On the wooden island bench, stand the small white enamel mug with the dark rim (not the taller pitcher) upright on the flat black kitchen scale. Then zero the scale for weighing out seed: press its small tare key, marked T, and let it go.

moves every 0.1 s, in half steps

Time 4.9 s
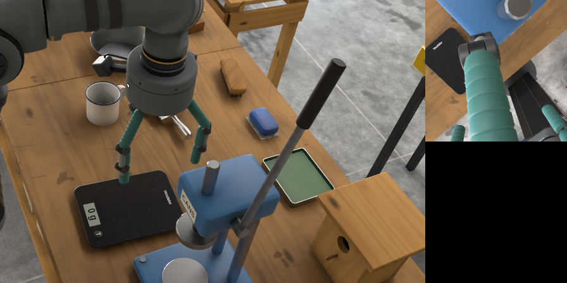C546 R499673407500600501546501411128e445610387

hold
R494500512
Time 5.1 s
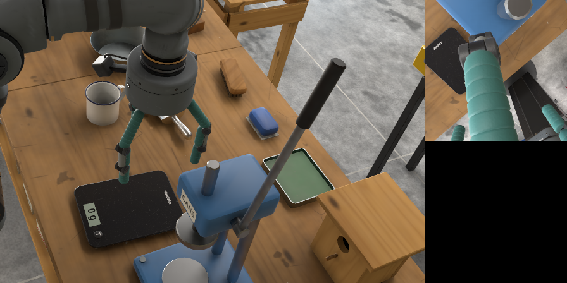C546 R499673407500600501546501411128e445610387

R487500534
R478502561
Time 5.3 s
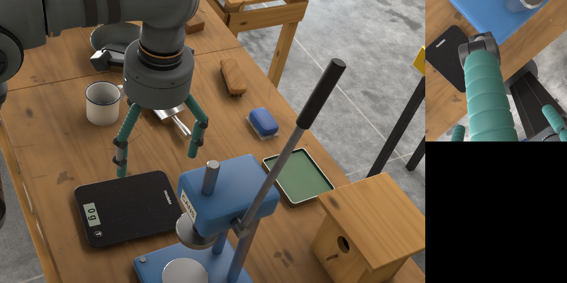C546 R497673412500600501546501411128e444610388

R472506581
R468512593
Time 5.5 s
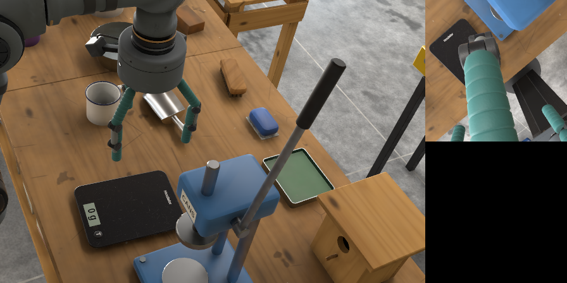C546 R494674421500600500546500411128e443610392

R467520595
R469526595
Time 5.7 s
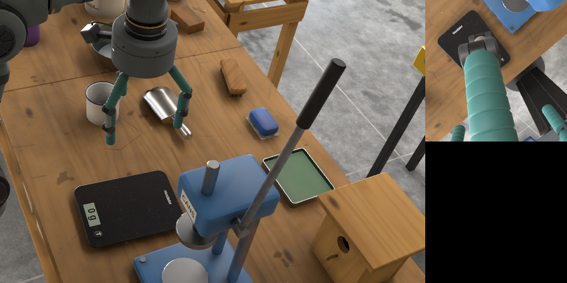C546 R490677431499600500546500411128e442610397

R470532593
R472540591
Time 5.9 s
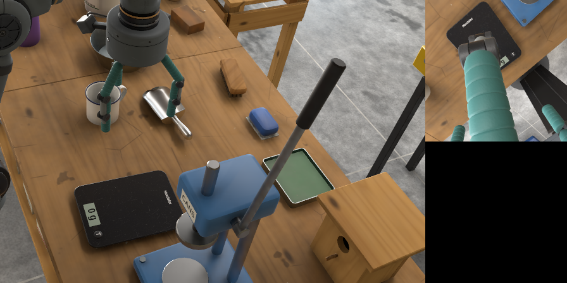C546 R487681442499600500546500411128e442611403

R474546589
R474548589
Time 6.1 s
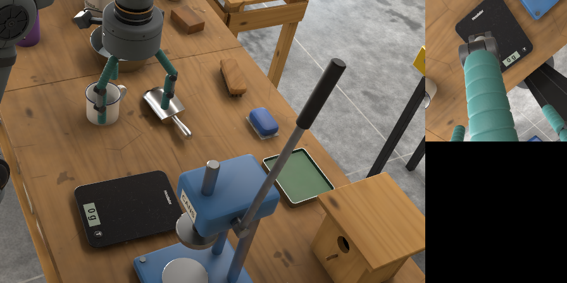C546 R484686451499600500546500411128e442611408

R474548589
R476548589
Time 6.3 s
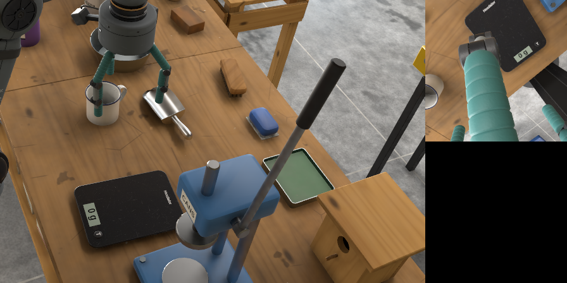C546 R481691461499600499545500411128e443613415

R476550589
R476550587
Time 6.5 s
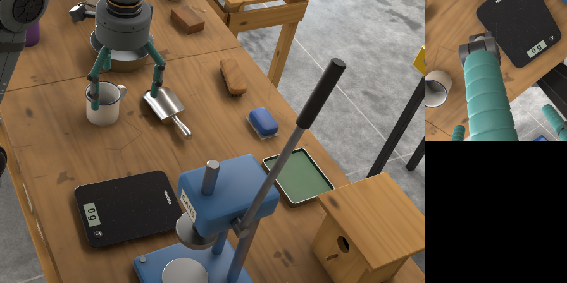C546 R478697470499600499545500411128e443615422

R476550587
R478548589
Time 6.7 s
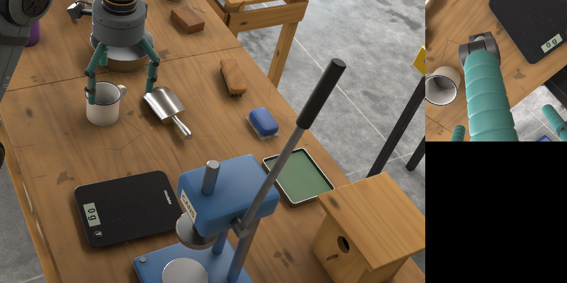C546 R475702480499600499546500411128e444617430

R478548589
R478550589
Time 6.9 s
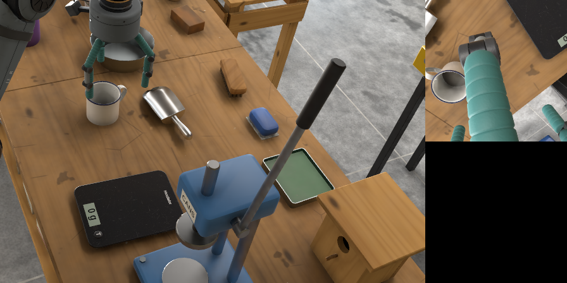C546 R473708489499600499546500411128e444621438

R476550587
R478554585
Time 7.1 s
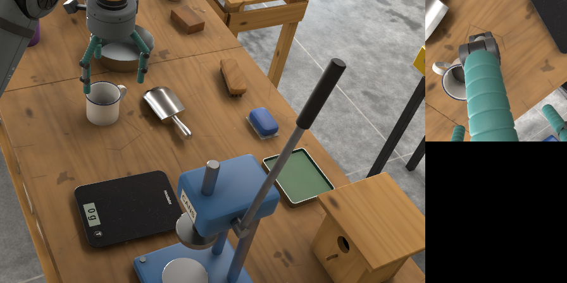C546 R470713499499600499545500411128e444626446

R480558583502498498500
R484566572
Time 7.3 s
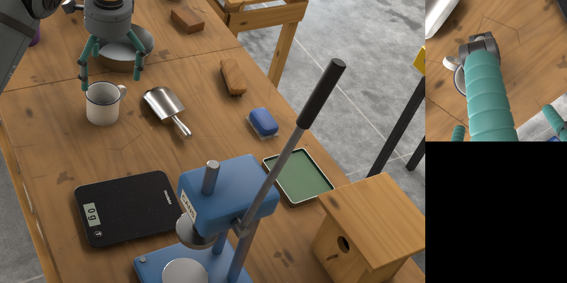C546 R467720507499600499546499411128e443632454

R486572560
R493564540
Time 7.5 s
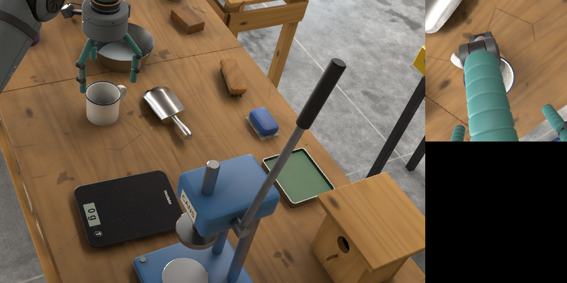C546 R465728513499600499546499411128e443638460

R499550520
R502530506
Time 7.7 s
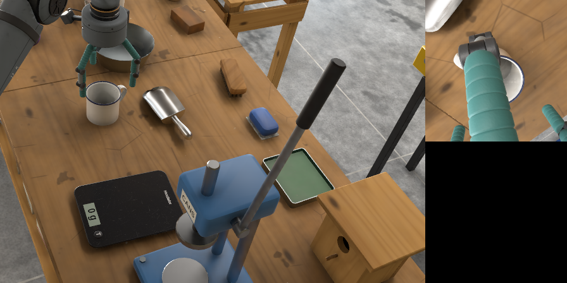C546 R465733514500600499546499411128e443641463

hold
hold
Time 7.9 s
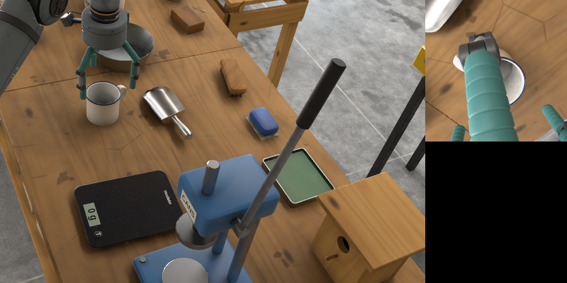C546 R465734514500600500546500411128e443642463

hold
R502502500500500500486
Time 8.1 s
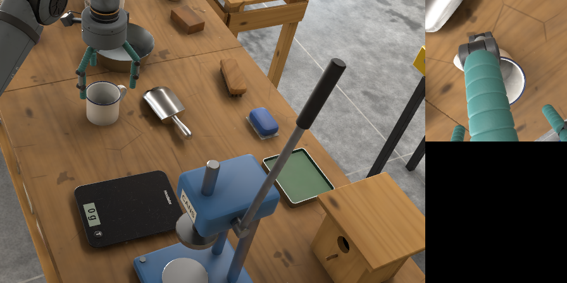C546 R465734514500600500546500411128e443641463

R502520498
R502540498
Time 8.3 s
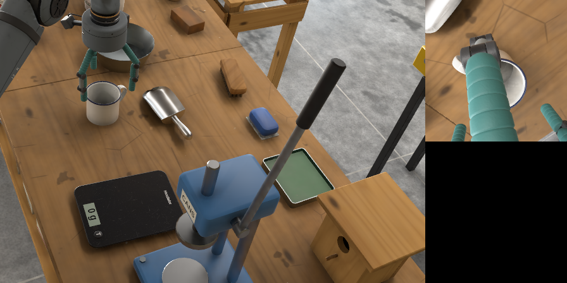C546 R465736514500600500546500411121e443642463

R502558498
R502566498502500500500
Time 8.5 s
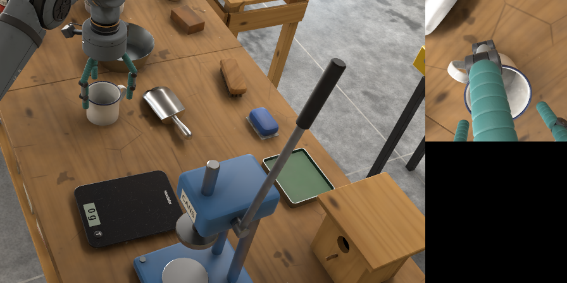C546 R466743514500600499546500411114e444645464

R500556500
R500538500
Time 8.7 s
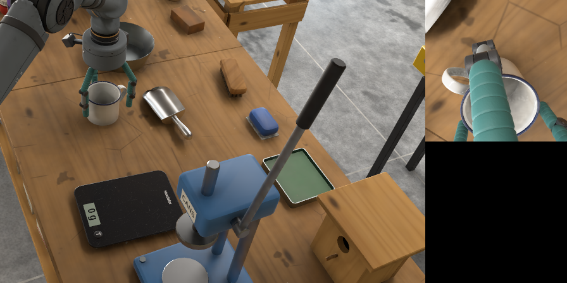C546 R466749514500600500546500411114e445647465

R500520500
R500506500
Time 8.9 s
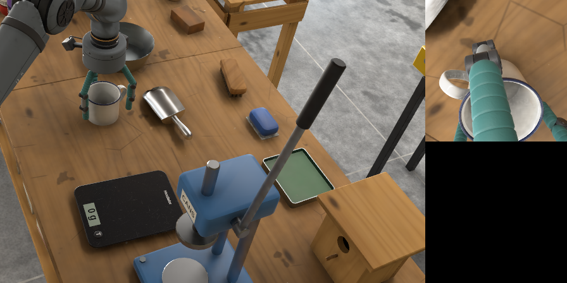C546 R466750514500600500546500411114e445648466

hold
hold
R500500500500500500461
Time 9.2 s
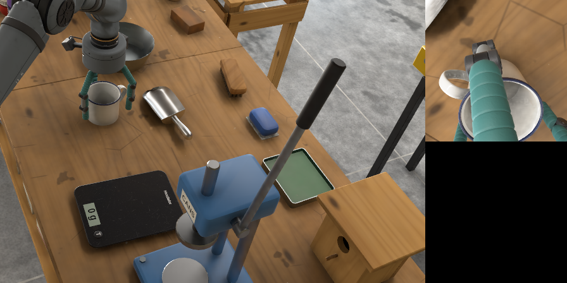C546 R466750514500600500546500411114e445648466

hold
hold
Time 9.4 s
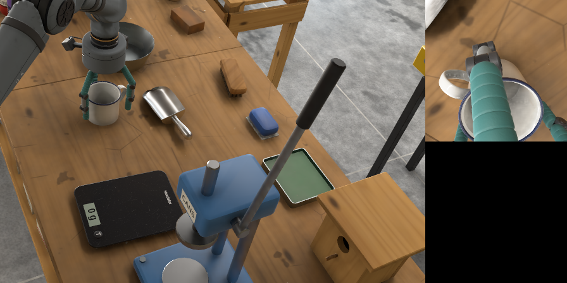C546 R466750514500600500546500411108e445648466

hold
hold
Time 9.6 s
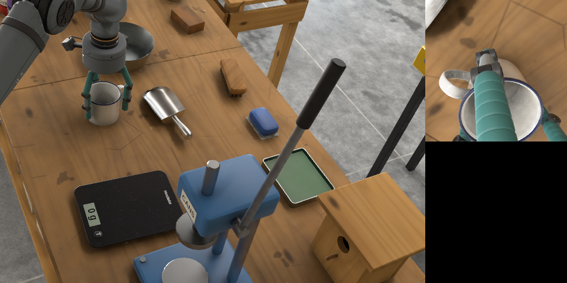C546 R466750514500600500546500411092e445648466

hold
hold
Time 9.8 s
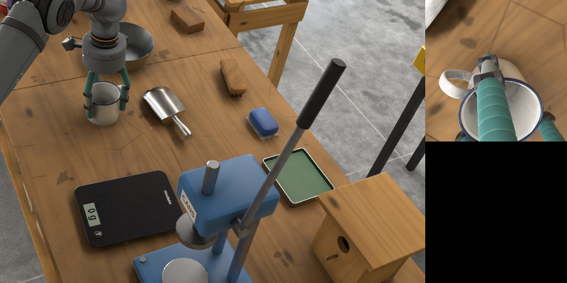C546 R466750514500600500546500411083e445648466

hold
R500488500
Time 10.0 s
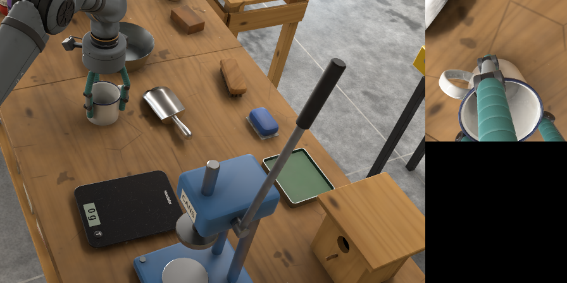C546 R466750514500600500546500411083e445648466

R500466498
R508444484
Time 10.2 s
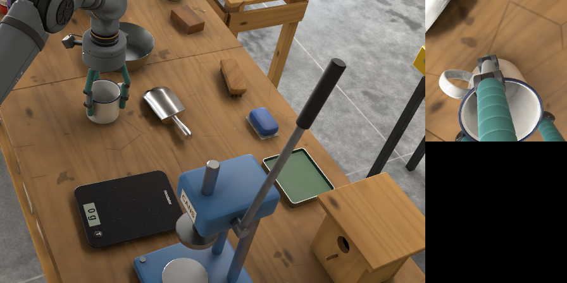C546 R466747514500600500546500411083e445646465

R517430460
R526440433
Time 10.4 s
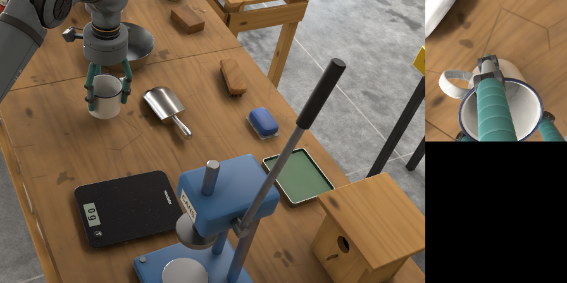C546 R467740510500600501546501411083e445641461

R534468411
R537490401
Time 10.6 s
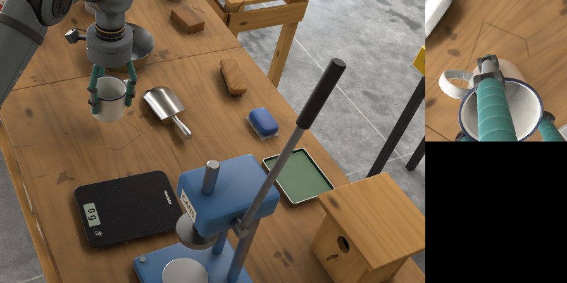C546 R471736501500600501546501411083e447634453

R539498401498500500500
R539500401
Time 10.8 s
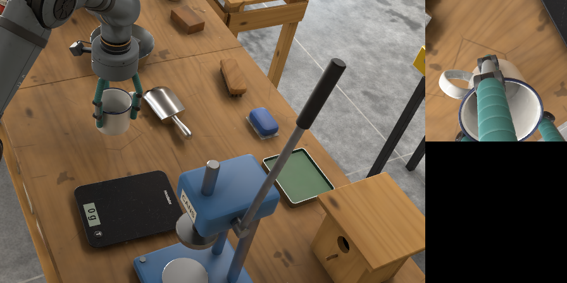C546 R475736490500600501546501411083e450630446

R537500401
R537500399
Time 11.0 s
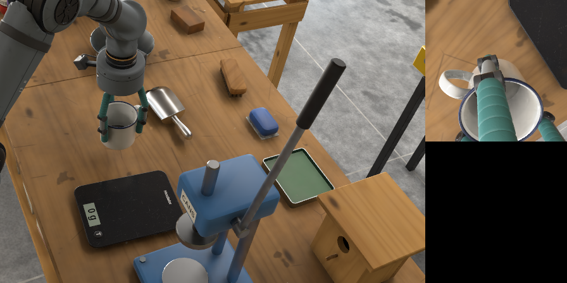C546 R480736479501600501546501411083e453627439

R539498399
R539498401
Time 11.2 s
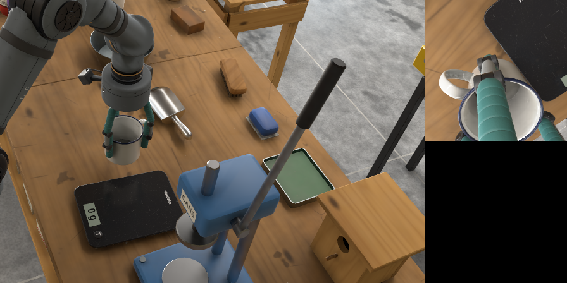C546 R484736468501600501546501411083e455624432

R539500401
R537508405
